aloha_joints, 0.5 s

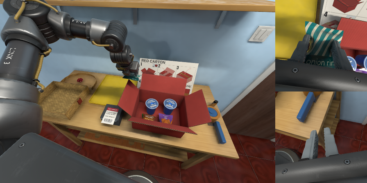R joints 39 100 -78 112 -4 16 -111, 423 -507 143, 63 46 -62, 59 -81 0, 14. L joints 116 33 -112 114 -70 -16 -7, 602 234 278, 55 2 -83, 6 -100 1, 44. Torso joints 756. Base. Head 20 46. Camera 126 27 653, 66 23 -72, 34 -94 0
[2.018, 0.575, -1.947, 1.985, -1.222, -0.286, -0.128, 0.40, 0.687, 1.739, -1.363, 1.947, -0.069, 0.274, -1.937, 0.13, 0.756, 0.000, 0.000, 0.000, 0.343, 0.801]

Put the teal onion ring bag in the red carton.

[2.093, 0.261, -1.975, 1.969, -1.203, -0.007, 0.189, 0.40, 0.687, 1.738, -1.363, 1.947, -0.069, 0.273, -1.937, 0.13, 0.756, 0.000, 0.000, 0.000, 0.340, 0.799]
